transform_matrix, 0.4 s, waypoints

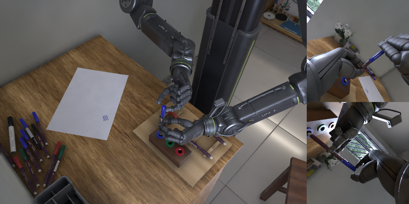R 458 146 202, 100 -3 0, 3 100 0, 11, tips 13 23 105, 13 55 105, 5 37 62, -8 33 56, -18 33 50. L 460 150 116, 37 -93 0, -93 -37 2, 5, tips 13 -31 104, 21 -48 105, 5 -48 105, -9 -36 47, -18 -35 42. Base. Camera 788 415 763, -44 -42 -79, -71 71 2
right matrix: -0.003 0.034 0.999 0.458 0.001 0.999 -0.034 0.146 -1.000 0.001 -0.003 0.202; gripper: 0.011; thumb: 0.013 0.023 0.105; index: 0.013 0.055 0.105; middle: 0.005 0.037 0.062; ring: -0.008 0.033 0.056; little: -0.018 0.033 0.050
left matrix: 0.017 -0.931 0.366 0.460 0.004 -0.366 -0.931 0.150 1.000 0.017 -0.003 0.116; gripper: 0.005; thumb: 0.013 -0.031 0.104; index: 0.021 -0.048 0.105; middle: 0.005 -0.048 0.105; ring: -0.009 -0.036 0.047; little: -0.018 -0.035 0.042
base: 0.000 0.000 0.000

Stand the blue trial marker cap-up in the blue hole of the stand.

right matrix: -0.001 0.031 1.000 0.458 0.002 1.000 -0.031 0.145 -1.000 0.002 -0.001 0.179; thumb: 0.013 0.022 0.105; middle: 0.005 0.036 0.062
left matrix: 0.017 -0.931 0.366 0.460 0.003 -0.366 -0.931 0.150 1.000 0.017 -0.004 0.112; gripper: 0.000; thumb: 0.015 -0.047 0.098; index: 0.019 -0.040 0.102; middle: 0.005 -0.040 0.101; ring: -0.009 -0.037 0.047
